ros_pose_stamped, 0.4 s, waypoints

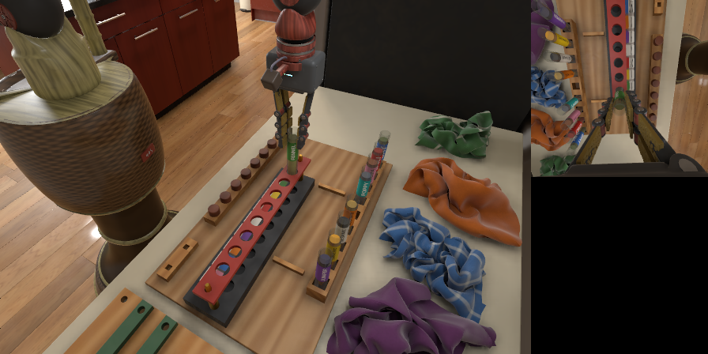R 638 -37 196, 0 0 -100, -98 20 1, 22. Camera 759 -543 595, -25 67 -70, 95 31 -4
pose: {position: {x: 0.6384, y: -0.0372, z: 0.1964}, orientation: {x: 0.633, y: -0.774, z: -0.002, w: 0.001}}
gripper: {position: 0.0216}

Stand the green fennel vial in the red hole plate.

pose: {position: {x: 0.6393, y: -0.0369, z: 0.1398}, orientation: {x: 0.633, y: -0.774, z: -0.002, w: 0.000}}
gripper: {position: 0.0122}
